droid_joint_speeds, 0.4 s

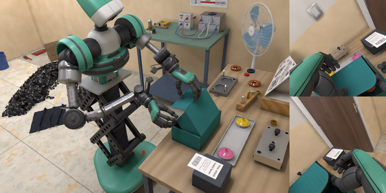R joints 31 34 -57 119 -29 -82 151, 538 -98 993, 85 39 -37, 42 -91 2, 14, tips 15 32 124, 22 62 125, 4 61 125, -12 62 122, -28 64 109. L joints 55 12 -49 105 8 -96 51, 549 0 1057, 23 0 -97, -97 -2 -23, 54, tips 15 -12 124, 21 -81 126, 4 -81 125, -13 -82 122, -28 -84 109. Torso joints 301. Base. Camera 966 -758 1651, -56 62 -56, 78 62 -9

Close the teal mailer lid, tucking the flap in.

[-0.02, 0.53, 0.19, 0.12, 0.80, 0.78, -0.16, 0.86, 0.000, 0.000, 0.000, -0.002, 0.002, 0.000, 0.000, 0.000, 0.000, 0.000, 0.000, 0.000, 0.000, 0.000, 0.000, 0.02, 0.02, -0.02, 0.00, 0.03, 0.00, 0.03, 0.43, 0.000, 0.000, 0.000, 0.000, 0.000, 0.000, 0.000, 0.000, 0.000, 0.000, 0.000, 0.000, 0.000, 0.000, 0.000, -0.001, 0.000, 0.000, 0.000]
